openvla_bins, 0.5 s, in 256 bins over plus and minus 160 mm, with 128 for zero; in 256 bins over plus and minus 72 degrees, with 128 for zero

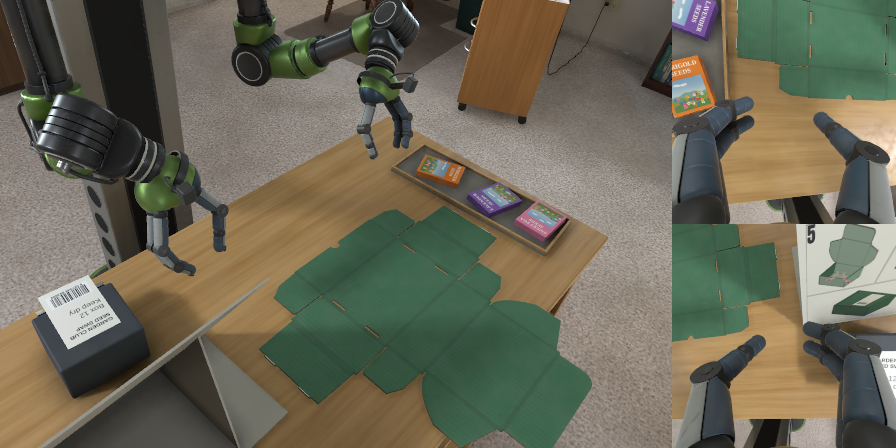R -196 43 791, 30 85 44, -70 51 -50, 41, tips 0 -29 146, 12 29 147, -12 29 147. L 102 -157 1082, 17 94 31, -71 33 -62, 66, tips 0 42 146, 12 -41 146, -12 -41 146. Base. Camera 746, 9 -72 -68

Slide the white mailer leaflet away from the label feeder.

184 120 42 127 152 160 59 128 129 128 128 127 128 128 127 128 128 128 128 128 128 128 133 128 128 128 128 128 128 128 128 128 128 128 128
